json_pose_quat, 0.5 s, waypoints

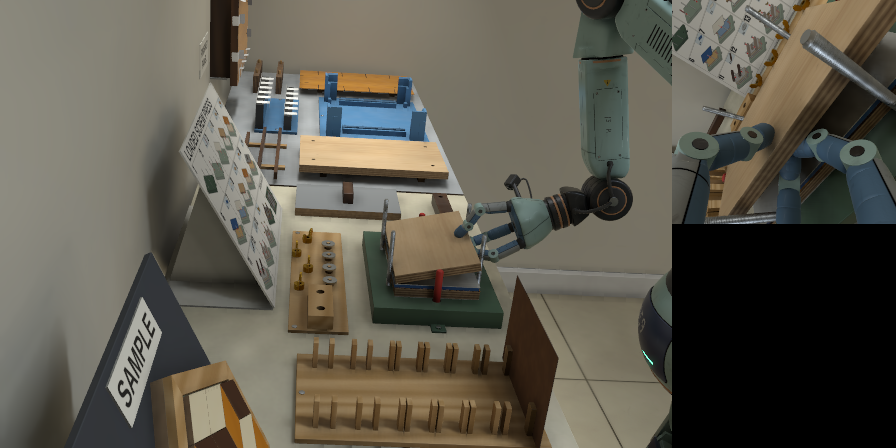R 374 -220 78, 91 13 -39, -38 -8 -92, 9, tips 0 -16 145, 5 9 142, -5 9 143. Base. Camera 473 1139 671, 9 -91 -40, -99 -12 7
{"arm": {"position": [0.374, -0.220, 0.078], "rotation": [0.414, -0.635, 0.539, -0.368], "gripper": 0.009, "thumb": [0.000, -0.016, 0.145], "index": [0.005, 0.009, 0.142], "middle": [-0.005, 0.009, 0.143]}, "base": [0.000, 0.000, 0.000]}

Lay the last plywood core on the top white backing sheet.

{"arm": {"position": [0.372, -0.219, 0.067], "rotation": [0.411, -0.636, 0.540, -0.366], "thumb": [0.000, 0.005, 0.134], "index": [-0.013, -0.005, 0.127], "middle": [0.014, -0.005, 0.127]}}
